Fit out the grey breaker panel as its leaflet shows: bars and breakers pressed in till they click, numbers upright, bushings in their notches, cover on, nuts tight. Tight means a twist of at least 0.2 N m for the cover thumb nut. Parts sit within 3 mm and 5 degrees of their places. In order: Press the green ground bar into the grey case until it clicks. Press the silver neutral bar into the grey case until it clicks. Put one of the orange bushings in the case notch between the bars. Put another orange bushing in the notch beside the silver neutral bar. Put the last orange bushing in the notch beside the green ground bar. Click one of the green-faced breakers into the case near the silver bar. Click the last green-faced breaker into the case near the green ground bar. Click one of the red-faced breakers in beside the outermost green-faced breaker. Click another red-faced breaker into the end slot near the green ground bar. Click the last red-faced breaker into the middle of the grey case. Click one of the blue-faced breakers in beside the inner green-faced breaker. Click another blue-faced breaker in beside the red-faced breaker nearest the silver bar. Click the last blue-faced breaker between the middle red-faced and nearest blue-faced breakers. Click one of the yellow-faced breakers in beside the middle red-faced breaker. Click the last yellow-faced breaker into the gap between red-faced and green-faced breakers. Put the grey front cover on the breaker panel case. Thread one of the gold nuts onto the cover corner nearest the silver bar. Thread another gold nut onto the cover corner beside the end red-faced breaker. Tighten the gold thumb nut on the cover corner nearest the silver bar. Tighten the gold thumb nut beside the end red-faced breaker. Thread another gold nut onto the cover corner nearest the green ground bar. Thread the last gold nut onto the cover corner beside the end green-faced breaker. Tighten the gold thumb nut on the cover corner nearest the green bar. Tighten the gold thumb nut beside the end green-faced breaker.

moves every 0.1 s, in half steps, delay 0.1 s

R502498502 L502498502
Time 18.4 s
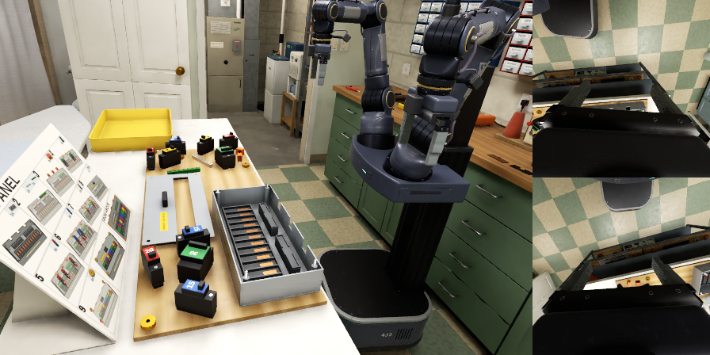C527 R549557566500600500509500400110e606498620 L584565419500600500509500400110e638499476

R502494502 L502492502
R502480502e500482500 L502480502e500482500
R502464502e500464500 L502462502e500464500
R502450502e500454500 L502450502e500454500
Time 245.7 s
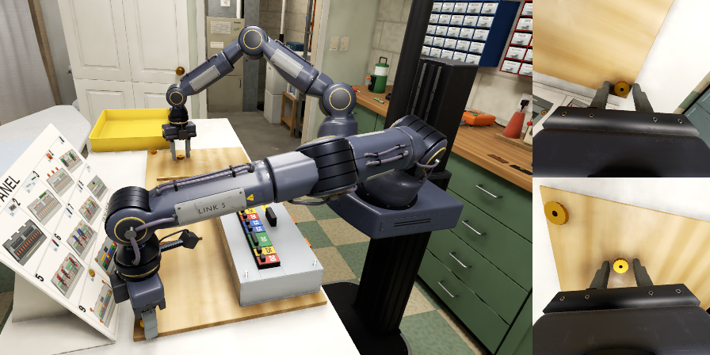C527 R427628536500600500586500551041e491525548 L453629355500600500551500414042e527557378

R502498500500500500465
L502498502500500500468
hold
hold
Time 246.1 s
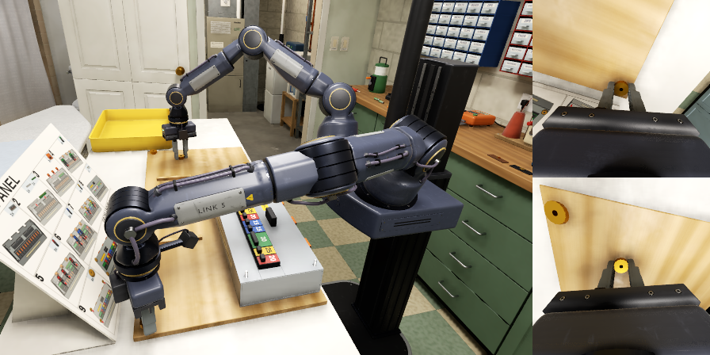C527 R427628536500600500586499552023e491525548 L453628355500600500551500414024e527557378

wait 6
R500500502
hold
hold
hold
hold
hold
R502496502 L504496501
R502494502 L504492501
R502488502 L502488502e500502502
R502484500 L502484502e498502502
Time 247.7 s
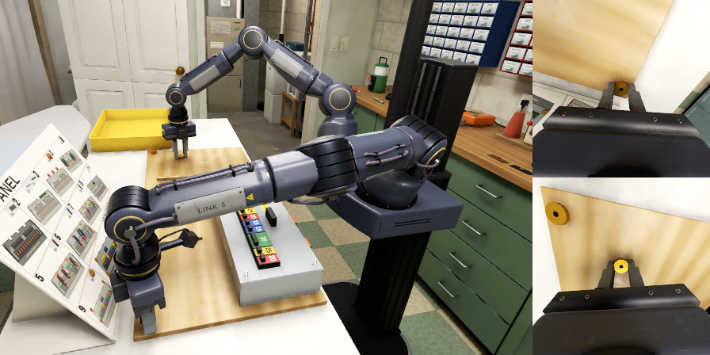C527 R427628536500600500586499551023e491525548 L453628355500600500551500414024e527556378

R502482500 L502482502e499498504
R502482500 L502482500e497500505
R502484500 L502484502
R502488500 L502488502
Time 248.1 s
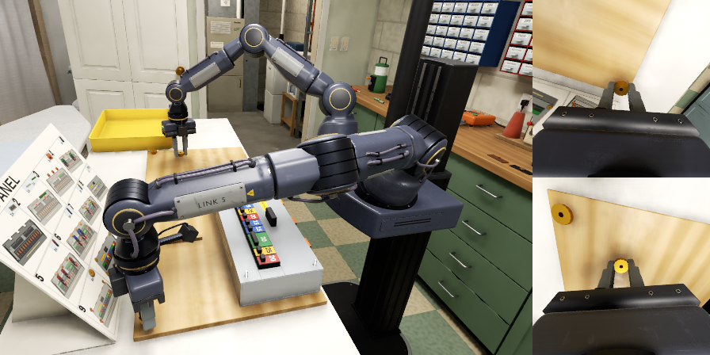C527 R427625536500600500586500551023e492524549 L453625354500600500551500414024e528555377

hold
hold
L504498501
hold
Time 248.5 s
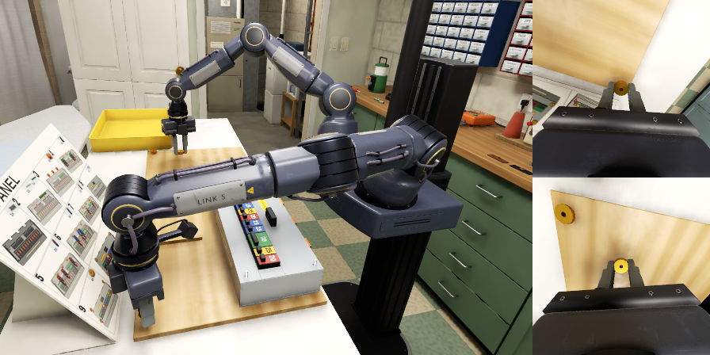C527 R427623536500600500586500552023e492523549 L453624355500600500551500414024e528555377

hold
R504466499 L507464503500494500500
R509434495500496502500 L511430504498482500500
R526416482498486502500 L524416510498456500500
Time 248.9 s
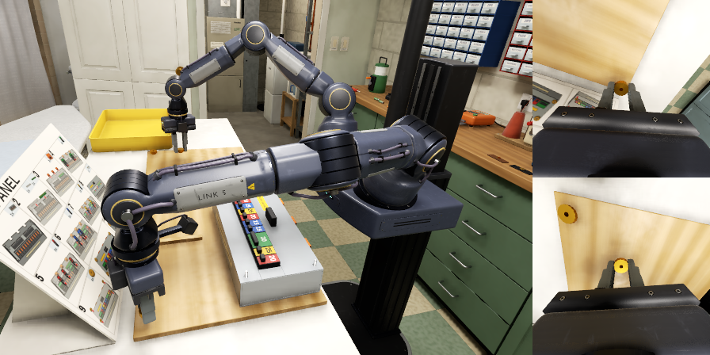C527 R427619536500600500586500552023e493522549 L453619355500600500554500416024e528553377

R541422467500476500500 L537428515500430500500
R557436451500464498500 L541444516502416500500
R569452437500454498500 L543460518502410500500e542454483
R580470427500446500500 L545474517500406500500e544460483
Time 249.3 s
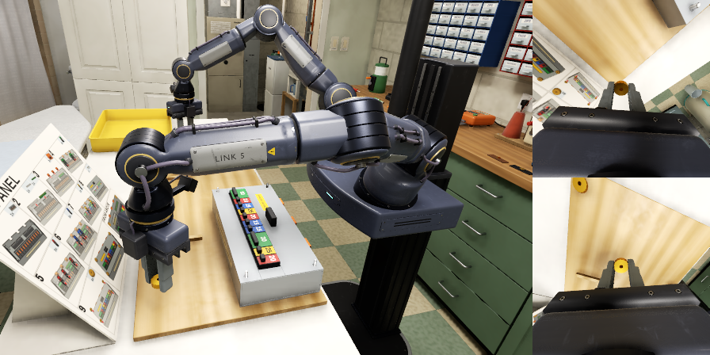C527 R436604528500600500573500568023e502510549 L460605357500600500588500453024e536540374

R587484422500442500500 L545480517500406502500
R589492421500442500500 L543486518502408502500
R589496421500442500500 L543490518502408500500
R591496419500440500500 L544492520500408500500
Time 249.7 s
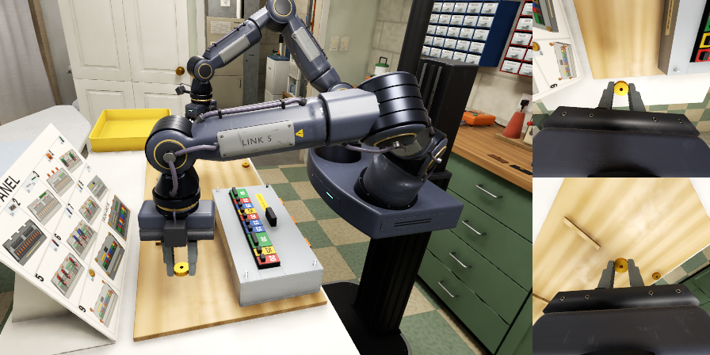C527 R454601511499600500539500592023e510502547 L469602361499600500598501519024e546530371

R591496419500440498500 L545494517500408500500e531462505
R589496421500442498500 L545496517500408500500e531466505
R591498419500442500500 L545498517500406500500e528464510
R589498421500442500500 L542496520500408500500e524462514
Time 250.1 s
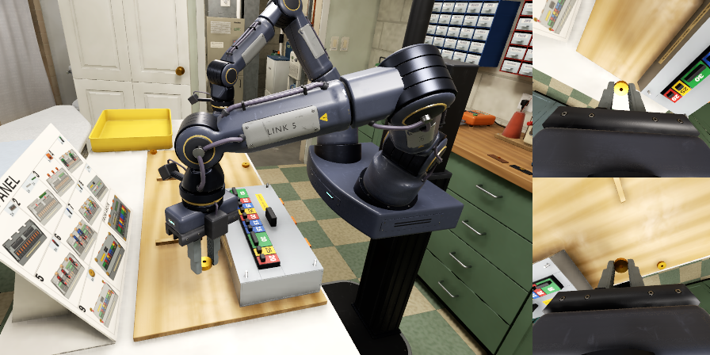C527 R472601493499600500496500600023e514498544 L479601364500600499565501576024e553521372

R587498422500442500500 L541498518500410500500e524466514
R568498441498456498500 L533498515500430500500
R548498458498470498500 L524500510500450500500
R536498470500476500500 L518500509500462500500e499476522
